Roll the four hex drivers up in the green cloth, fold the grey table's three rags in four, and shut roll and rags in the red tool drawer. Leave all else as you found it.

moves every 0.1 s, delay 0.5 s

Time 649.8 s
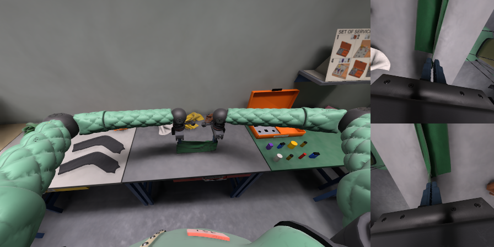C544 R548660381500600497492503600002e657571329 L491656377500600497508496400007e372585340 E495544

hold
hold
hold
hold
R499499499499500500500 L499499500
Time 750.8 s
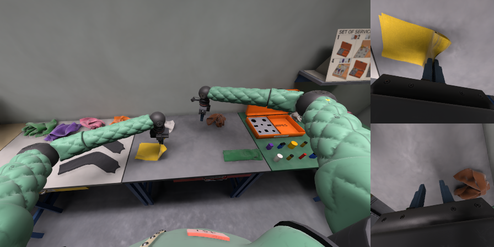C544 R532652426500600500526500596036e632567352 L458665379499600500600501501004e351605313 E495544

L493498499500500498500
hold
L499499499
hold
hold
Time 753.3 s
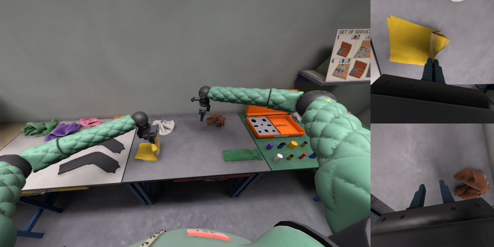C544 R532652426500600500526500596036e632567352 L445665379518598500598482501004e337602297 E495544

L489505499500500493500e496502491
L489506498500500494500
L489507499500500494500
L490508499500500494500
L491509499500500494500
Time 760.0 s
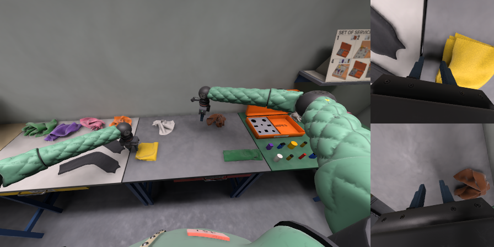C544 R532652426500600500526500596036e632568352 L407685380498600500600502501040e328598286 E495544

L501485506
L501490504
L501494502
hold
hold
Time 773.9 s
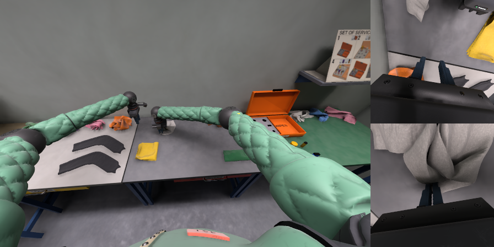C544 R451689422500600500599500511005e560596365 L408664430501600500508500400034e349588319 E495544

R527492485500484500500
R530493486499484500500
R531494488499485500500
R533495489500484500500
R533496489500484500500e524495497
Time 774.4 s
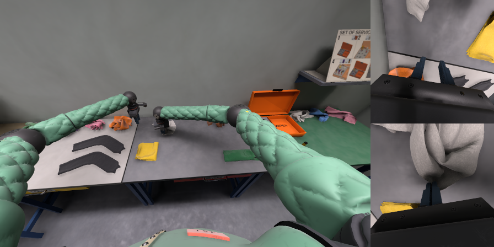C544 R459683415500600501595500530003e573592366 L408664430501600500508500400034e349588319 E495544

R533497489500485499500e523494497
R531498489500487500500e522496496 Le508500508
R532499489500488500500
R533499490500489500500
R533499490499489500500
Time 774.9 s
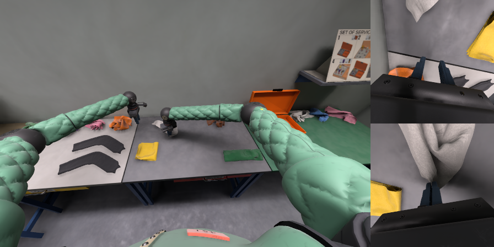C544 R474681408500600501583500555003e590588364 L408664430501600500508500400034e349588319 E495544

R533498490499489500500
R533498491500489500500e522495493
R534499492500489500500
R532499493500490500500
R528499494500492500500
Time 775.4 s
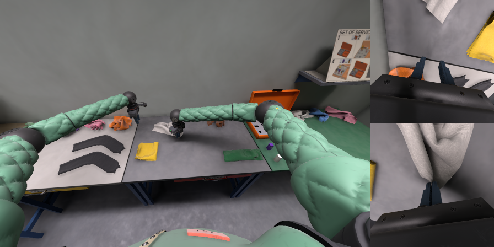C544 R490681403500600501569500572003e605585361 L407664430501600500508500400034e348587319 E495544

R520499495500494500500
R512499497
R505499498500498499500
hold
R501498499
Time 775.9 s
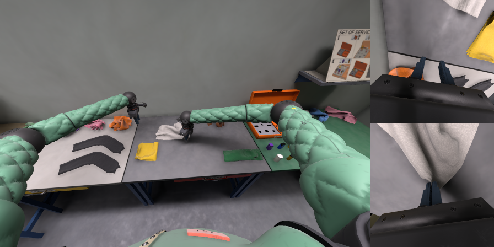C544 R506681400500600500554500584003e619582356 L407664430501600500508500400034e348587319 E495544

hold
L502498498
R502499499500499501500 L505498497
R503499500500498501500 L509498495
R506500500500495500500 L517499490
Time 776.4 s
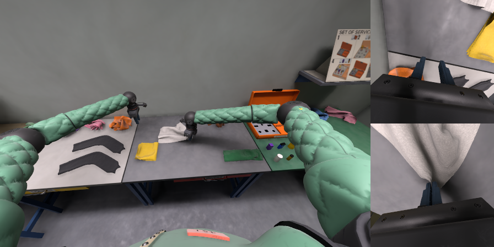C544 R510681399500600500550499587003e621582355 L407664431501600500508500400034e348587319 E495544

R508500501500493500500 L526500486
R510500502500491500500 L533501483
R511500502500490500500e500497501 L536501481
R511501502500489500500 L539502480
R511501502500489500500 L539503480
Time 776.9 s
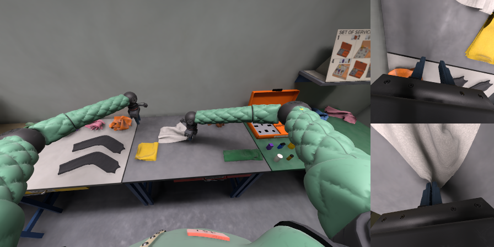C544 R511681399500600500547500588003e622582355 L410665429501600500508500400034e348588319 E495544

R512501502500489500500 L538503481
R512500502500489500500 L538504480e516508511
R512500502500489500500 L538504481
R512500503500489500500 L539504481
R512501503500489500500 L537506481
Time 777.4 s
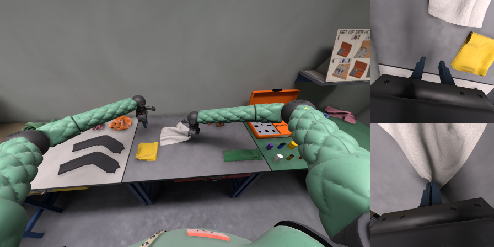C544 R516682401500600500529500596003e624579354 L430666419500600500508500400034e351592320 E495544

R511501502500490500500 L537507481
R511501502501490500500 L538509481
R512501502501490500500 L536510482
R511500502500491500500 L533509484
R510500502500492500500 L529507486e520509511
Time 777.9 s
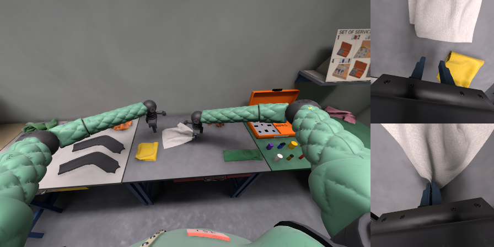C544 R522683403500600500512500599003e627578352 L447669410500600500508500400034e356596323 E495544

R506499501500494500500 L521505489
R504499500500496500500e495500503 L512503493
hold
hold
L499499499
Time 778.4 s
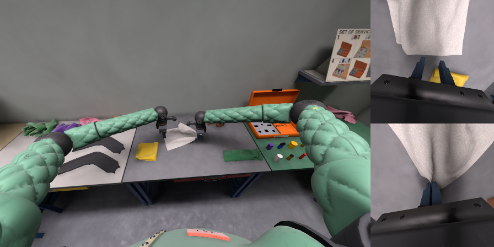C544 R527684404500600500495500600003e630577350 L465674402501600500508500400034e364601327 E495544

hold
hold
L500498499
R499499499
R498499499 L499498499
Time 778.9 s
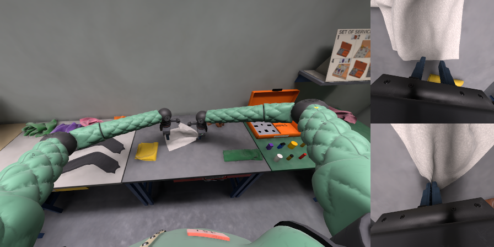C544 R528684404500600500492500600003e631576350 L468676400501600500508500400034e366602328 E495544

hold
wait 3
L501499495500499500500
L502499490500497500500
L505500482500493500500
L508501475500490500500
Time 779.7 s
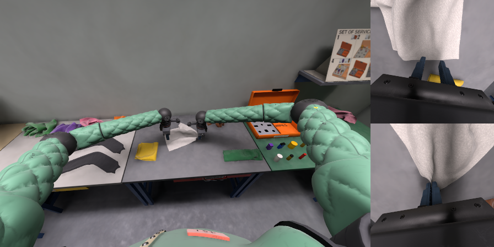C544 R528684404500600500492500600003e630576351 L468676401501600500508500400034e365602328 E495544

L510505471500488500500
L510507471500487500500
L508509475500486500500
L505510481500486500500
L502513487500490500500
L500516490499494500500
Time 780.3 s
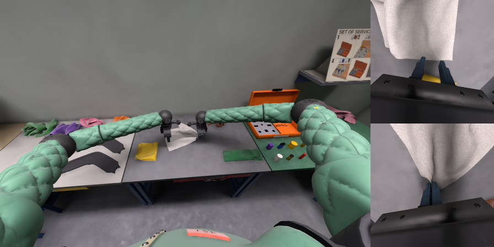C544 R528684404499600500492500600003e630576351 L471676393501600500519500402034e364605325 E495544

L500516494500496500500
L500517495500497500500
L500513497500498500500e505505501
L500508498
hold
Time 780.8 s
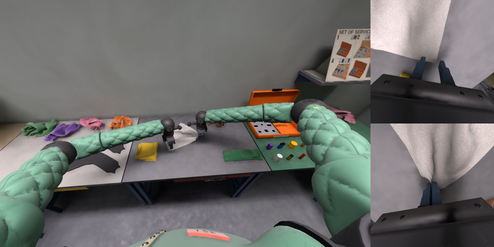C544 R528684405500600500492500600003e630576351 L474682383500600500539500408034e364612321 E495544

hold
hold
L499500499500500500494
L499500500
hold
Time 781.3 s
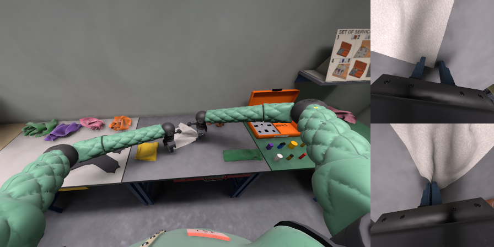C544 R528684405500600500492500600003e630576351 L474689382500600499543499410034e365614320 E495544

hold
L499500499500500499494
L499500500
hold
hold
L499500500500500500493
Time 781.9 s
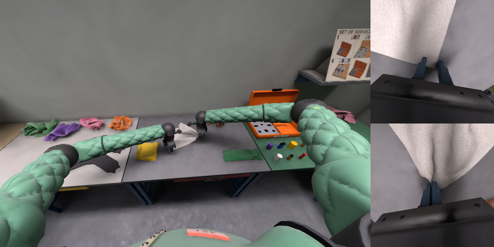C544 R528684405500600500492500600003e630576351 L474689382500600500543500410028e365614320 E495544

hold
L499500500500500500495
hold
L499500500500500500496
hold
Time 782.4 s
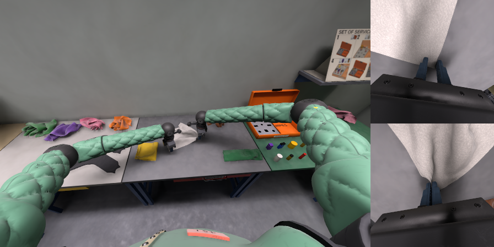C544 R528684405500600500492500600003e630576351 L474689382501600500543500410016e365614320 E495544

L499500501500500500495
hold
L498500501
hold
hold
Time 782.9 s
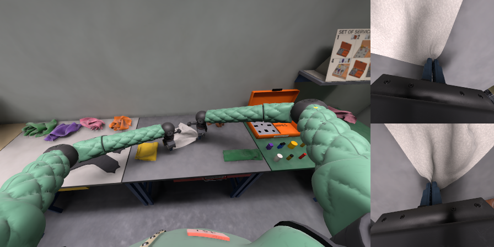C544 R528684405500600500492500600003e630576351 L473689383500600500543500410004e365614320 E495544

hold
hold
hold
R499498499500499500500 L499497500500501500500
R499496499500497500500 L498495501500502500500
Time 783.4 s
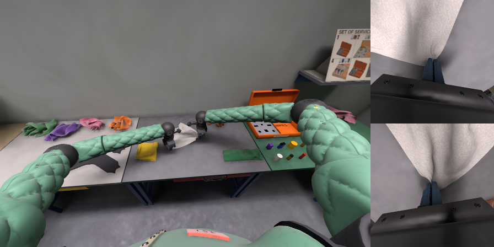C544 R528684405499600500492500600003e630576351 L473689383500600500543500410002e365614320 E495544

R499493499500495500500 L498489503500503500500
R499490500500493499500 L497483504500505500500
R499486501500492499500 L496477506500506500500
R499483501500491500500 L495474507500507500500
R499480501500491500500 L495472508500507500500
R499478500500492500500 L496470509500508500500
R498473501500497500500e496488505 L495468511500507500500
R498469502500502500500 L495465513500506500500
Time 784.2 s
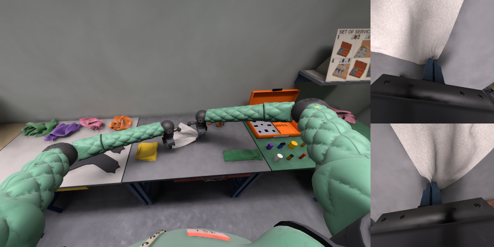C544 R527682405500600500484500599003e630574351 L472684385500600500538499407002e364610322 E495544

R498465503500505500500 L495464513500505500500
R498463502500505500500 L495463513500505500500e502480512
R498459502500505500500 L494462513500505500500
R497459501500505500500 L494460513500505500500
R497459500500505500500e497484504 L495461510500505500500
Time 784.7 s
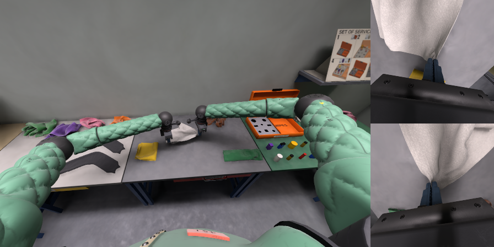C544 R527671406500600500474500596003e632568352 L470670390500600499526499403002e362602325 E495544

R498460500500504500500 L496460508500505500500
R499459500500503500500 L497461506
R499460500500502499500 L497461506500503500500
R498460499500502499500 L497460506
R498461499500503500500e496484504 L497460505500502500500e503481509
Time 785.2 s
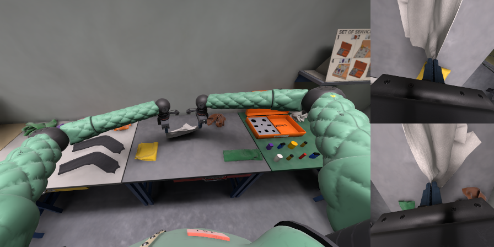C544 R526652407499600500483500598003e634560351 L467651397500600499517499402002e361592329 E495544

R498461499 L497460504500502500500
R498461500500502500500 L498461503500503500500
R498463499499502500500 L498463502
R499467499 L499468500500502500500
R499477498500501500500 L499477500
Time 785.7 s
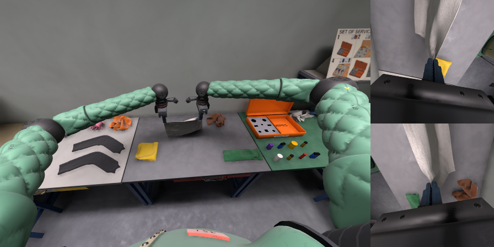C544 R525632408500600501488500599003e636550350 L466631401500600499512499401002e360583332 E495544

R499486499e494496504 L499486499
R499493499e494496504 L499492499
Re494498504
hold
hold
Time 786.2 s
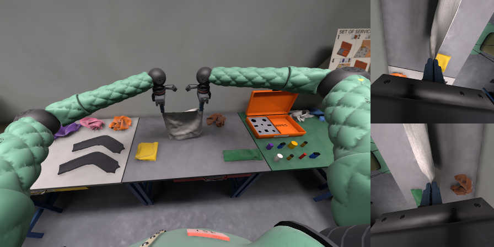C544 R525614408500600500491500600003e637543350 L465614403500600500508499400002e360575334 E495544

hold
R500498498
hold
hold
hold
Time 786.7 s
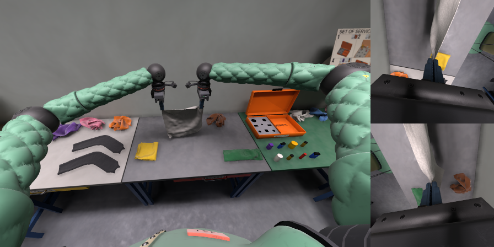C544 R525612408500600500491500600003e637541350 L465611403500600499508499400002e360574335 E495544

hold
hold
hold
hold
hold
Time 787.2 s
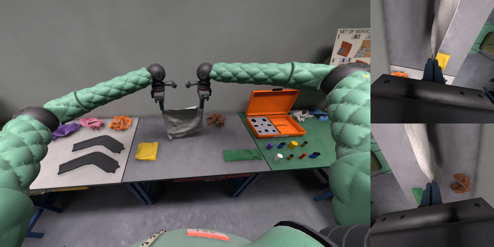C544 R525612408500600500491500600003e637541350 L465611403500600499508499400002e360574335 E495544

hold
hold
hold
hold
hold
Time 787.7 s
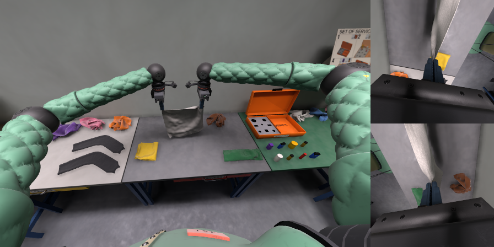C544 R525612408500600500491500600003e637541350 L465611403500600499508499400002e360574335 E495544

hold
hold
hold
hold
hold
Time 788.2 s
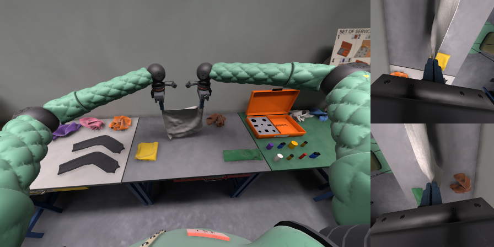C544 R525612408500600500491500600003e637541350 L465611403500600499508499400002e360574335 E495544

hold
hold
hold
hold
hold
